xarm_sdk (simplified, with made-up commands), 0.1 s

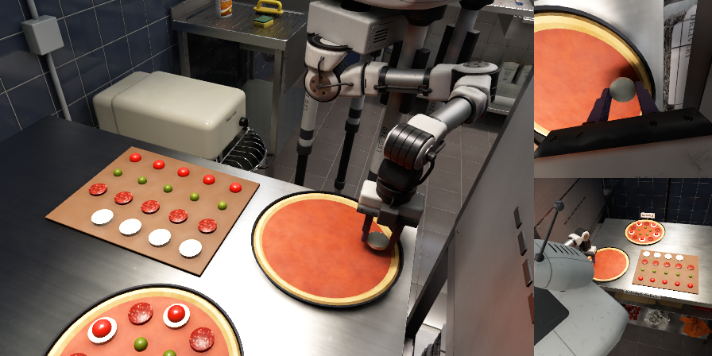R 491 401 44, 0 1 -100, -49 87 0, 43. Base. Camera 1020 640 614, -52 -58 -63, -76 64 4
arm.set_servo_cartesian([491.0, 400.6, 43.8, 179.8, 0.4, -150.6])
arm.set_gripper_position(328)
base.move(0.0, 0.0, 0.0)

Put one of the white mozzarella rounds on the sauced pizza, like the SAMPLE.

arm.set_servo_cartesian([490.0, 400.7, 41.8, 179.7, 0.4, -150.5])
arm.set_gripper_position(308)
base.move(-0.1, 0.0, 0.0)
